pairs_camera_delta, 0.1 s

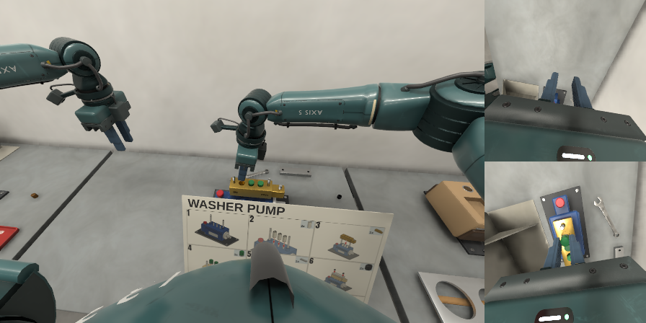R 0 34 530, -14 69 71, 11 -70 71, 17. L -323 -53 505, -1 71 71, 11 -70 71, 28. Base. Head 6 45. Camera 589, 0 -71 -71

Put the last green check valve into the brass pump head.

R: position x=+0 y=+8 z=+8 grip=-5 | L: position x=+0 y=+0 z=+0 | base forward=+0 left=+0 turn_left=+0.0
